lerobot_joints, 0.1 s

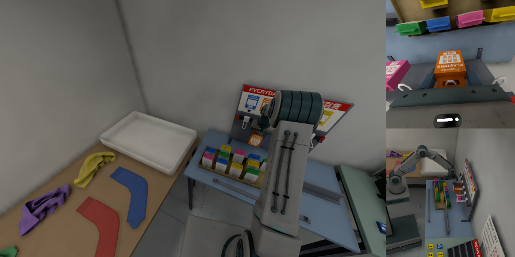R joints 4 40 -9 90 7 36 -1, 670 -110 208, 24 -6 -97, 24 97 0, 65. Torso joints 559. Base. Camera 5 166 817, 72 14 -68, 20 -98 0
{"j1.pos": 4.1, "j2.pos": 39.8, "j3.pos": -8.5, "j4.pos": 90.1, "j5.pos": 7.5, "j6.pos": 36.2, "j7.pos": -1.5, "grip.pos": 59, "t1.pos": 559.4, "forward.pos": 0.0, "left.pos": 0.0, "turn_left.pos": 0.0}

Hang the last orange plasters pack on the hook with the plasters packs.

{"j1.pos": 4.1, "j2.pos": 39.8, "j3.pos": -8.5, "j4.pos": 90.2, "j5.pos": 7.5, "j6.pos": 36.1, "j7.pos": -1.5, "grip.pos": 72, "t1.pos": 559.4, "forward.pos": 0.0, "left.pos": 0.0, "turn_left.pos": 0.0}
